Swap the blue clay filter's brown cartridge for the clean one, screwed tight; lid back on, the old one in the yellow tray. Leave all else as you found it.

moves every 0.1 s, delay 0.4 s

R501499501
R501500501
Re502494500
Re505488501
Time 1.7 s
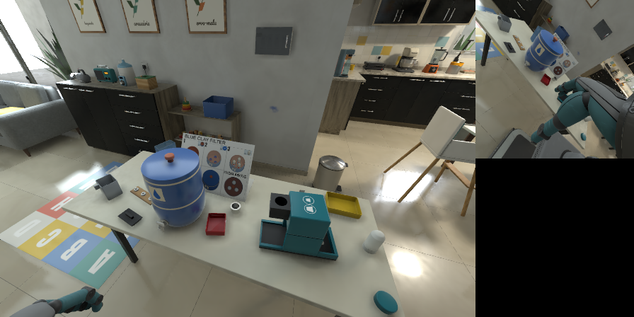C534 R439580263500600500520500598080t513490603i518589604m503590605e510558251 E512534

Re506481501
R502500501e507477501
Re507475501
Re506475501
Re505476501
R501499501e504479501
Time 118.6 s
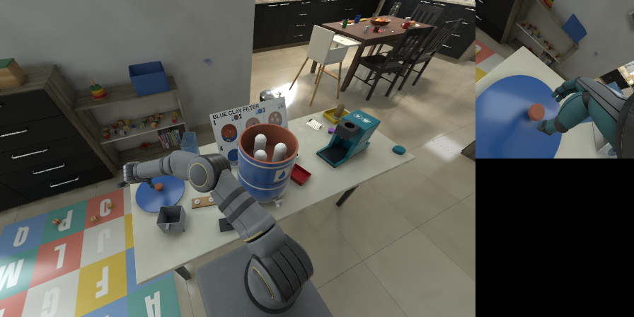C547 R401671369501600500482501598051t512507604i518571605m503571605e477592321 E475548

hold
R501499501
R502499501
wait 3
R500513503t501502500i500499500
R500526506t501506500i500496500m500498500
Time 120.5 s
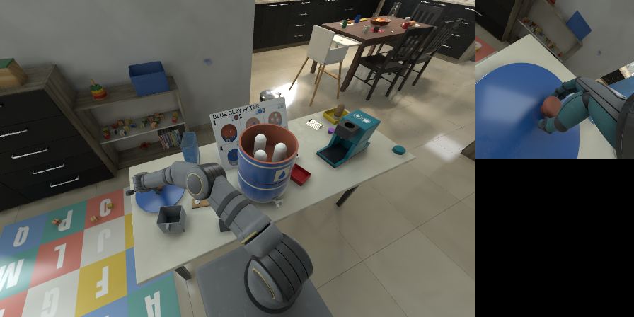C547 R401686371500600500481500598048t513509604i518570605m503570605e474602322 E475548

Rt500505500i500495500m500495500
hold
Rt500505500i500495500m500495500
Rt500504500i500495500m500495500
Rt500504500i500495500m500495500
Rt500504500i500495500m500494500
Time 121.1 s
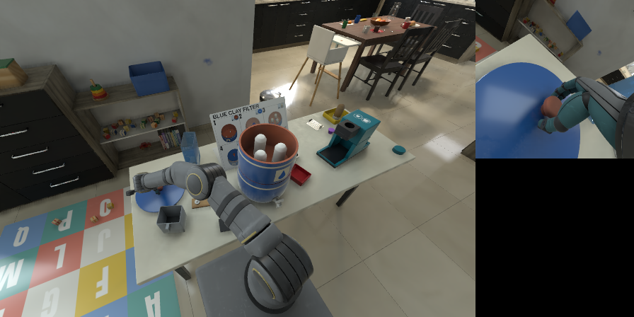C547 R401686371500600500481500598046t513510604i518569605m503569605e474602322 E475548

Rt500504500i500495500m500494500
Rt500504500i500495500m500494500
Rt500499500i500497500m500494500
Ri500501500m500494500
Rt500501500i500499500m500499500
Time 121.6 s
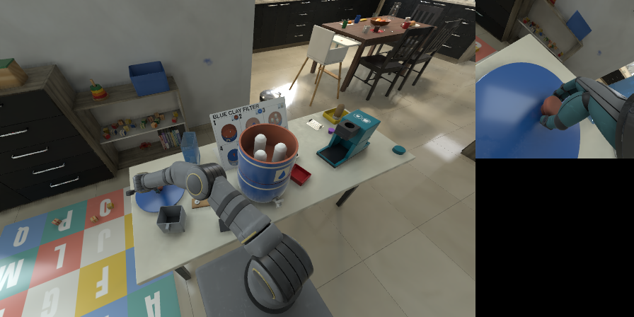C547 R401686371500600500481500598031t513517604i518561605m504561606e474602322 E475548

Rt500509499i500494499m500498499
Rt501514497i500490497m500497497
Rt501514497m500495498
R501496501500501500500t501514497i499490498m500494498
R500491501500504500500e503500501
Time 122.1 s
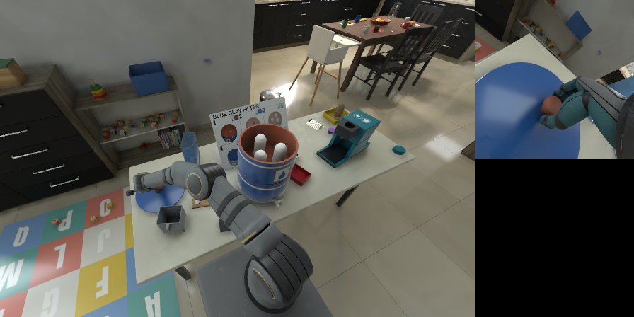C547 R401686371500600500481500598027t513517605i518559606m503554606e474602322 E475548

R500482501500506500500t501514497i499490498e503495500
R500471501500508501500t501516496i499488497
R501458501500508501500t501519495i499487496m501494497
R501442500500509500500
R501431500500510500500
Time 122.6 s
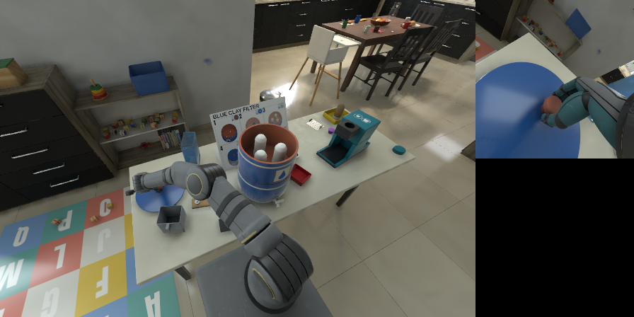C547 R401686371500600500484500599022t513520604i518557605m503553605e474602321 E475548

R501426500500510500500
R502426499500510500500
R504425501500510500500
R509425502500511500500e503481493
R514427503500511500500e505481493
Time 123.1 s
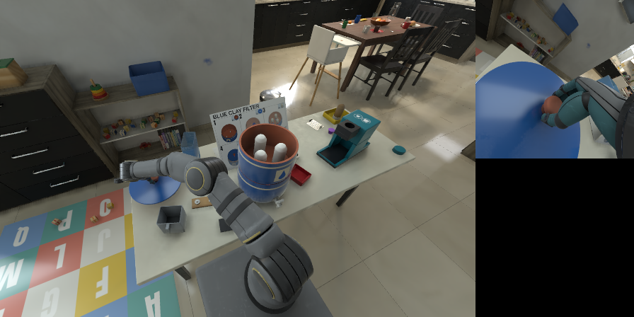C547 R401666371500600500497500600021t513520604i517556605m504553605e475594320 E475548

R522430505500511499500
R530434507500511500500
R540439509500512500500
R548446511500512500500
R555454512500512499500
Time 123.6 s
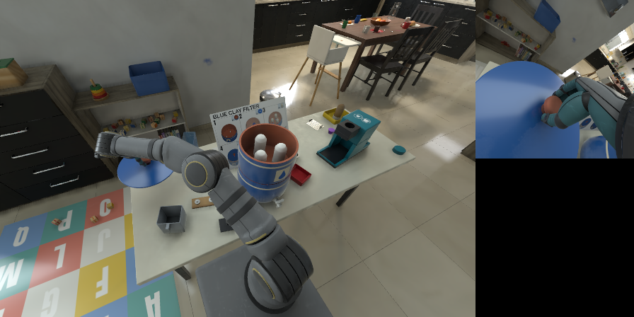C547 R404636372500600500513500599021t513520604i517556605m504553605e476584317 E475548

R561463512500512499500
R565471512500512500500e542471496
R569478512500512500500e544472494
R570484511499512500500
R571488509500512499500
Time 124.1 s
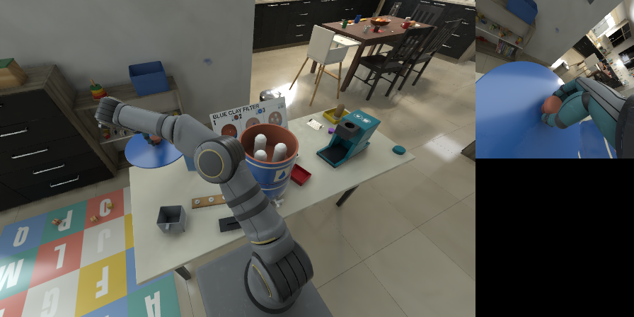C547 R422613376500600500529500596021t513520604i517556605m504553605e486572315 E475548

R571493507500512499500
R572496506500512500500
R572498506499512500500
R572498505499511500500
R571499503500511499500
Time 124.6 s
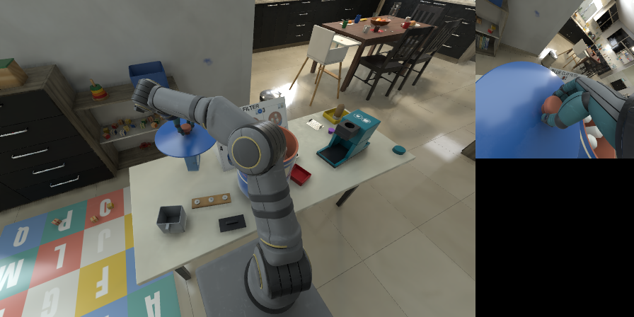C547 R450606381500600500546500589021t513520604i517556605m504553605e503560311 E475548

R571499501500511499500
R571500500500510500500m500495498
R571499499500510500500
R571499498500510500500
R569499497500510500500
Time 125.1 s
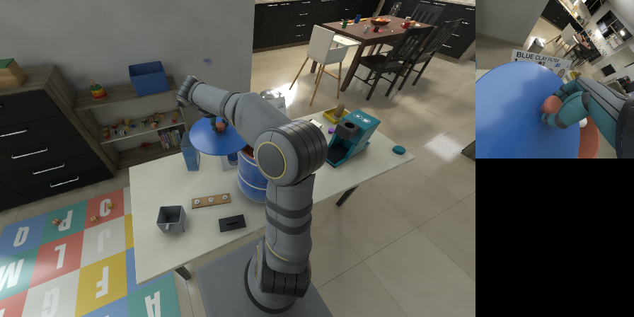C547 R481607384500600500560500580021t513520604i517556605m504553605e514552300 E475548

R564499497500509500500
R554499496500508499500
R538499497500506499500
R521498498
R508498499500502500500
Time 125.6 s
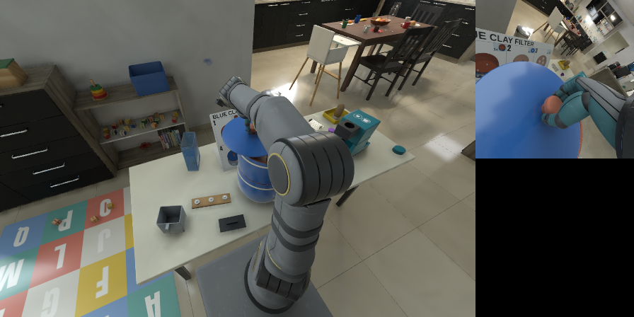C547 R511608383499600500571500570021t513520604i517556605m503553605e517548289 E475548

R502497500
hold
hold
hold
hold
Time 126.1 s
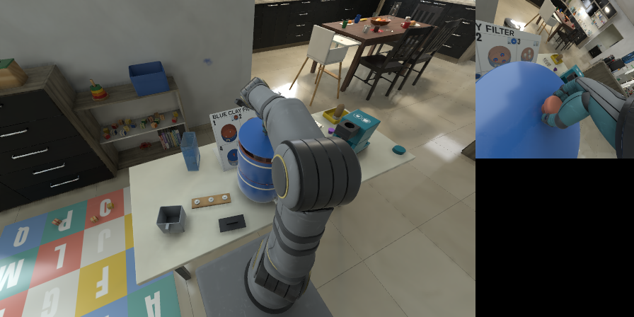C547 R523609382500600500576500566021t512520604i517556605m503553605e518548287 E475548

hold
R499498499
hold
hold
hold
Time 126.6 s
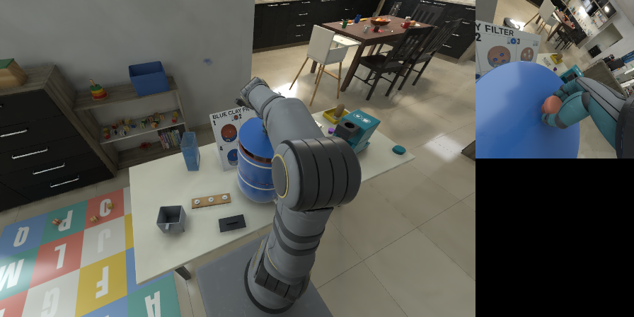C547 R523609382500600500576500565021t512520604i517556605m503553605e518548287 E475548

hold
R500500500
R500504499
R501507498
R501508498
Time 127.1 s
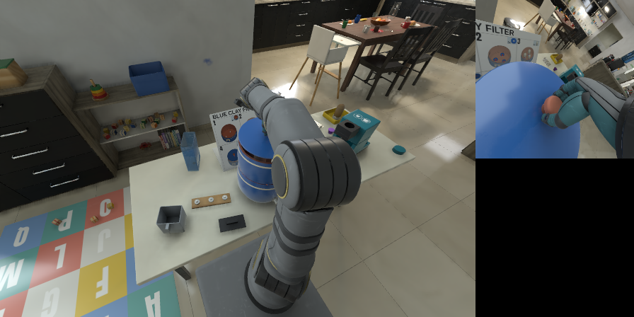C547 R523609382500600500576500565021t512520604i517556605m503553605e518548287 E475548

R501508499
R500507500
R500506500
R500505500
R500503500
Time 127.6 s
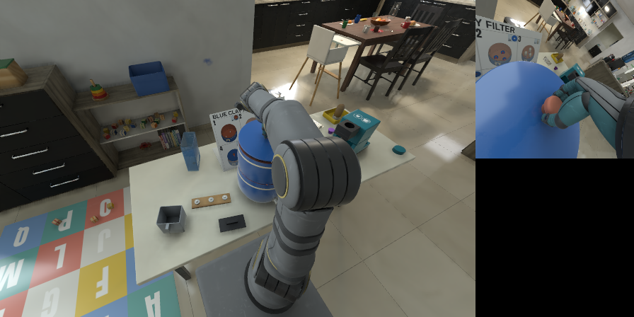C547 R523612382500600500576500565021t512520604i517556605m503553605e518548287 E475548

R500501500
hold
R500499500
hold
hold
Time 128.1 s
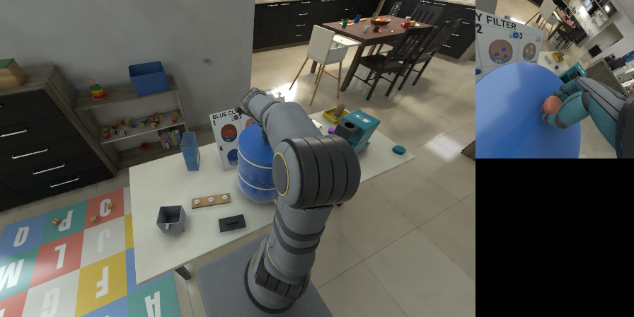C547 R523615382500600500576500565021t512520604i517556605m503553605e518548288 E475548

R500501500500499500500t501509498i500494499m500498500
Rt500499500i500499500m500500501
R500501500500498500500i500501500m500501500
Rt500498500i500501500m500502500
R500501500500498500500t500498500i500502500m500503499
Rt500497500i500502500m500503500
R500500500500498500500t500492500i500509500m500512500
R500498500t500487500i500513500m500515500
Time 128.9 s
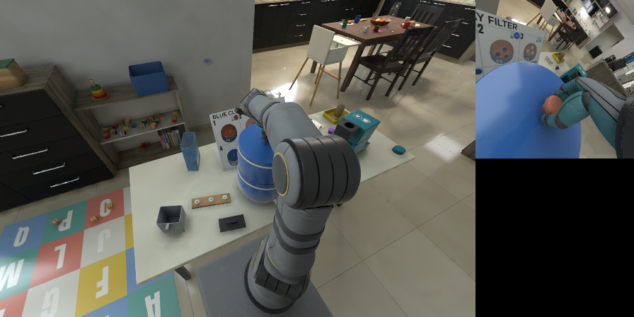C547 R523616382500600500575500566024t513519604i517558605m503553606e518548288 E475548

R500492501t500484500i500517500m500516500
R500484500t500482500i500517500m500518500
R500470498t501485500i500515500m500520500
R500458493t500488498i500510499
R499453480i500507498m500509499
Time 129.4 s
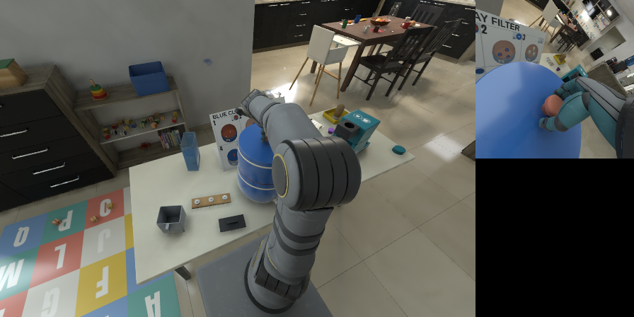C547 R523615382500600500573500568051t512507604i518571606m503569605e518548287 E475548

R498454467i500504499e478498461
R498463460t500499500
R498473461
R498485474
hold
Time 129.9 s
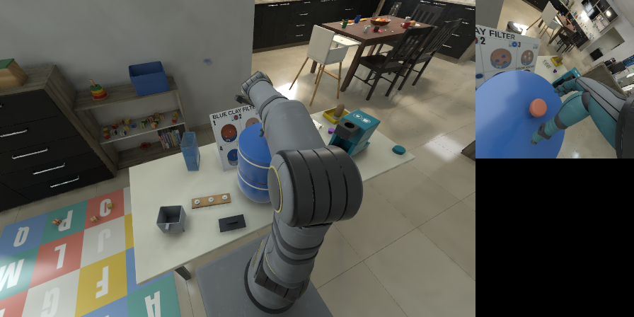C547 R523601378500600501573500568080t513490603i518587605m503589605e516547282 E475548

hold
R500500501499500500500
hold
hold
hold
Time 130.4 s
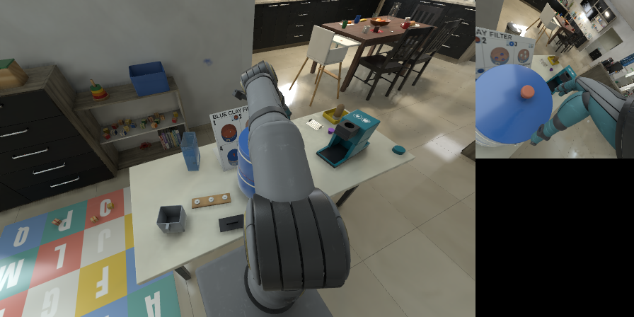C547 R522592366500600501573500568080t513489603i518589604m503590605e508547267 E475548

hold
hold
hold
hold
hold
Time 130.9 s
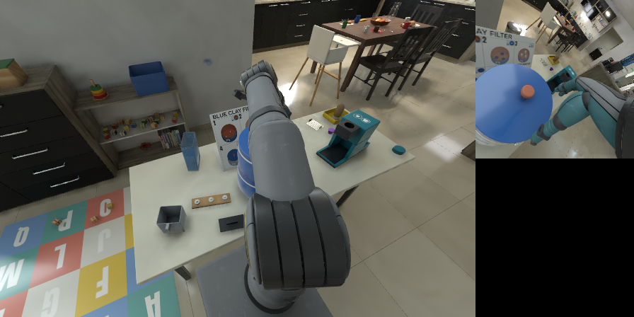C547 R522592365500600500573500568080t513489603i518589604m503590605e508547267 E475548

hold
hold
hold
hold
hold
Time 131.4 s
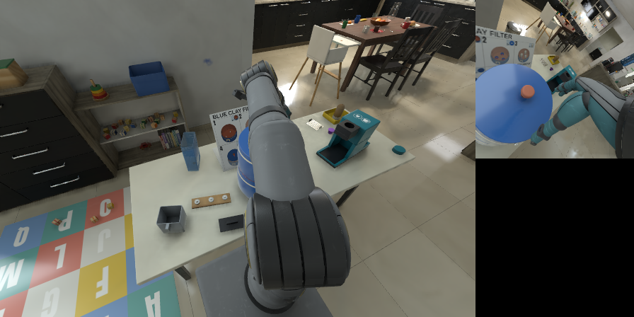C547 R522592365500600500573500568080t513489603i518589604m503590605e508547267 E475548

done
